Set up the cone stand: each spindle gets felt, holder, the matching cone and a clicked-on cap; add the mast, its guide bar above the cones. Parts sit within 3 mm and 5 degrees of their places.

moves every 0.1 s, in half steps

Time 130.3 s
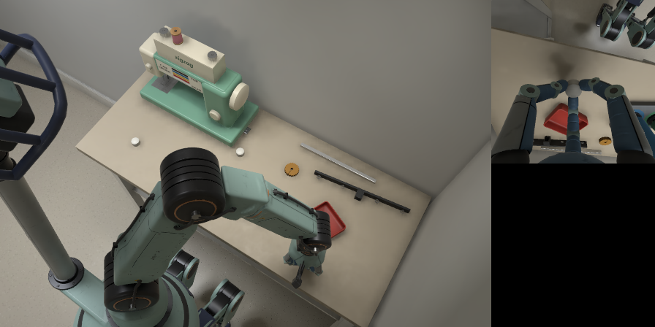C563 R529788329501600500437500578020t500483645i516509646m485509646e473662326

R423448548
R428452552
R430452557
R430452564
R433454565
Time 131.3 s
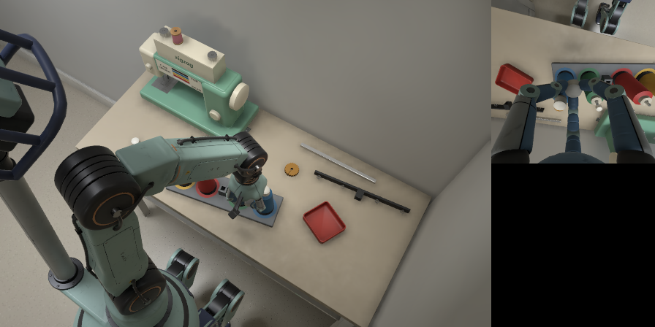C563 R493764365501600500437501578020t500483645i516509646m485509645e438650320

R455476585
R470494572
R485510552
R496510529
R500504511
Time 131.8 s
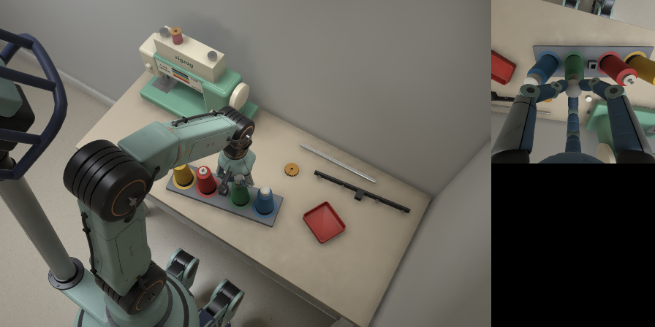C563 R487764378500600499437501578020t500483645i516509646m485509645e441651323

hold
hold
R500508500502500501500
R498516499
R498518499
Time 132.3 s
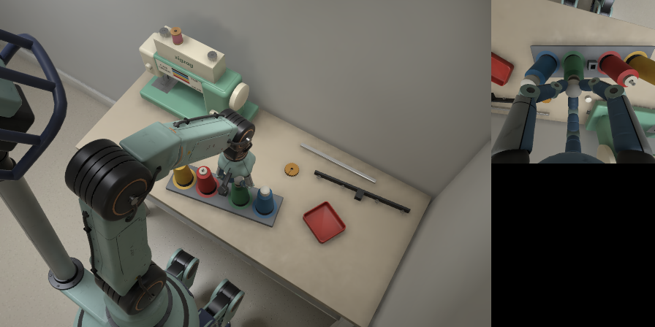C563 R487765378500600501437500578020t500483645i516509646m485509645e442651324

R500518500499500502500
R500518500t500521488i473483480m527485480
R500518500
R500516500
R500518500
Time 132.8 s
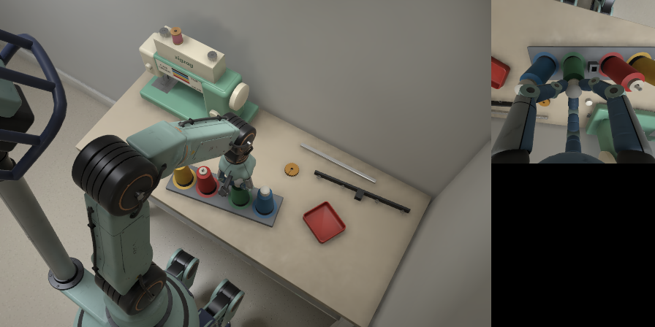C563 R487770378499600500437499578019t500483645i516509645m486509645e444652326

R498522499m526485482
R498526499
Ri472485482m526485482
R498524499
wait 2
R498516499
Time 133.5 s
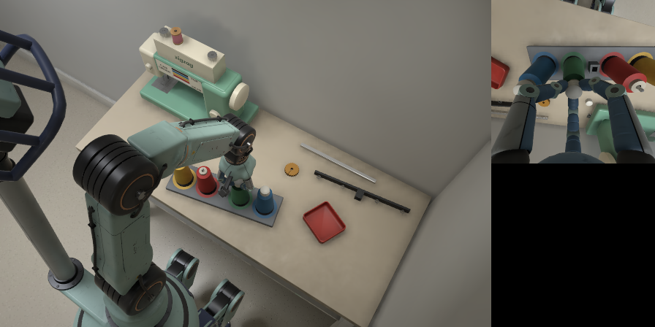C563 R487770378500600501437499578018t500483645i516509644m487508644e444652327

R498508499
R498500499
R498494499
R498494499
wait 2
Rt500511495i485492492m514492492
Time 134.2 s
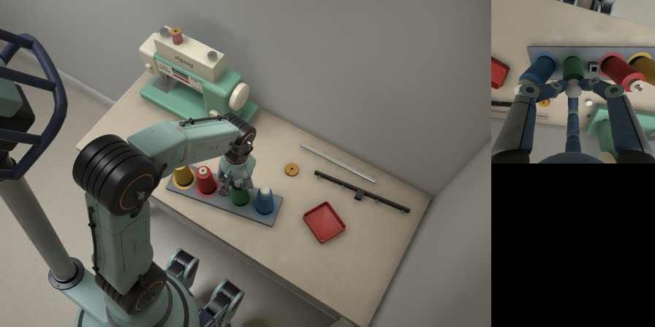C563 R487770379499600500437499578019t500482645i516509645m486508645e444652327

Rt500501500i499500500m501500500
Rt500498500i502501500m498501500
Rt500496500i503502500m497502500
Ri503502499m497501499
hold
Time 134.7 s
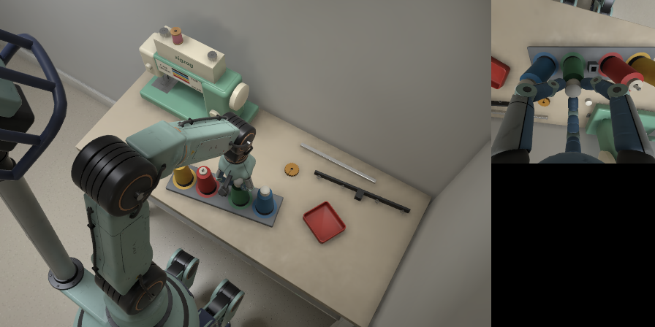C563 R487769378499600500437499578027t500478646i519511646m482510645e443652326

Rt500499500i502501500m498501500
Rt500498500i502501501m497502501
Rt500497500i502501501m497502501
Rt500497501i502501501m497502502
R500488500
R499466502
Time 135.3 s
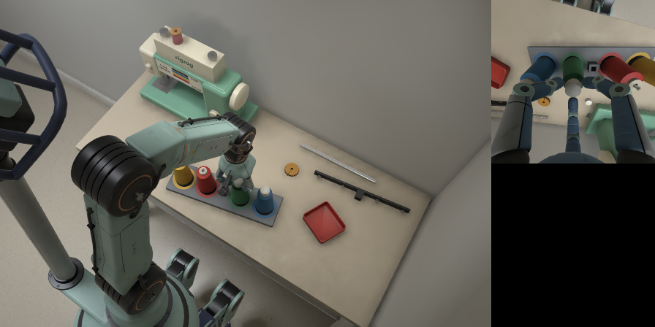C563 R487768378499600500437499578036t500474646i522513646m478513647e443651326

R499454517
R499458548
R499482574502500501500i500501500
R499518584
R499546584
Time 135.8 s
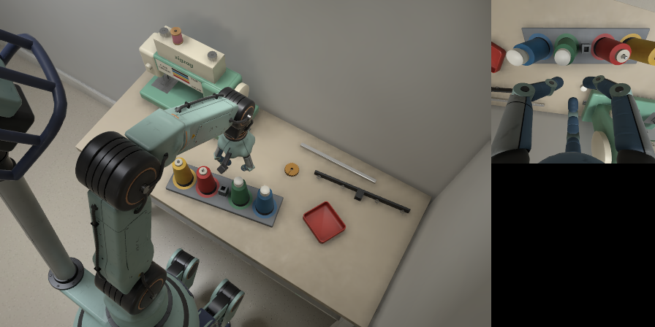C563 R487762392499600501437499578036t500474647i523513647m478513647e445653331

R501560581502500501500
R500566578504500500500
R498568571
R498574566
R501578559504500502500
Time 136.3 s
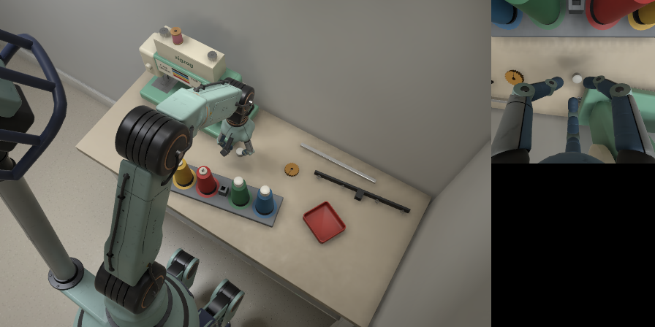C563 R486780413499600502437498578036t500474647i523513647m478513647e455664351

R501572544
R499560523
R498540510
R500518504
hold
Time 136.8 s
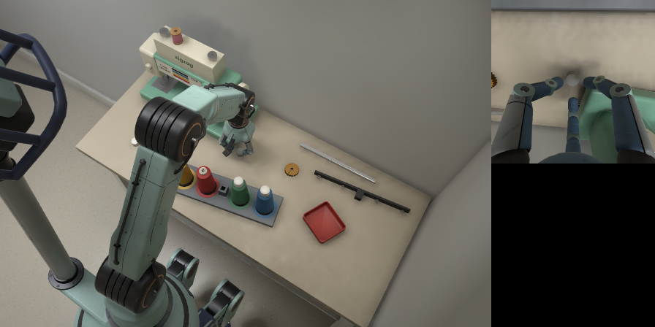C563 R486794419498600503437497578036t500474647i523513647m478513647e458672360

hold
hold
R499514497
R498528495
R500534496
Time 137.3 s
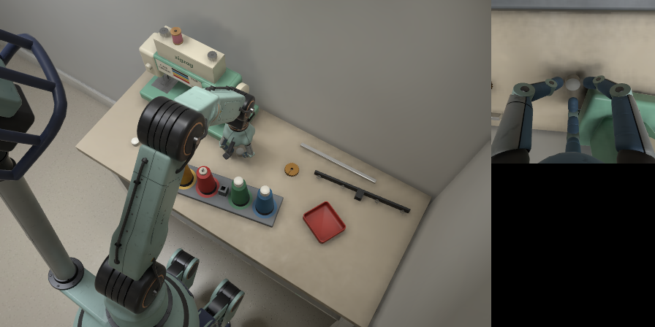C563 R486798419498600503437497578036t500474647i523513647m478513647e459673361

R501530498
R500520500
hold
hold
hold
Rt500505500i496497500m505497500
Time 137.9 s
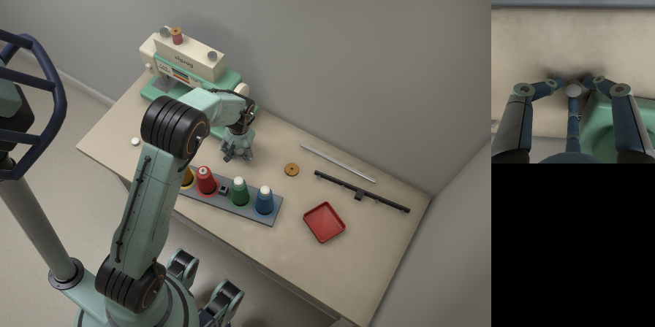C563 R486801419498600503437496578036t500474647i522513647m478513647e460675363

hold
Rt500505500i496497500m505497500
Rt500505500i496497500m505497500
Rt500505500i496498500m505497500
Rt500501500i495498500m503498500
